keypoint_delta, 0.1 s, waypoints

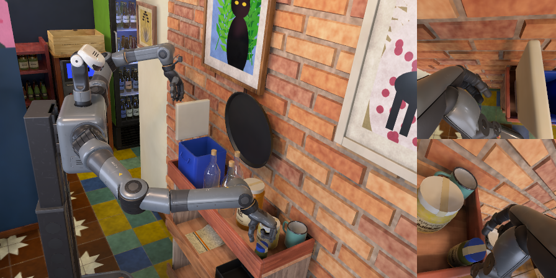R 246 872 978, -1 99 -13, 100 0 -8, 35, tips 17 11 124, 27 81 125, 6 44 74, -13 40 66. L -126 607 1685, -1 82 -58, -46 -52 -72, 45, tips 17 -16 123, 26 -77 124, 6 -78 124, -15 -78 121. Camera 990, 3 44 90, 100 -6 0

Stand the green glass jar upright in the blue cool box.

R501518500510500500492500501t500503499i500497499m500500500r500500500 L501500499496498499501502506t500500500i500500500m500500501r500500500
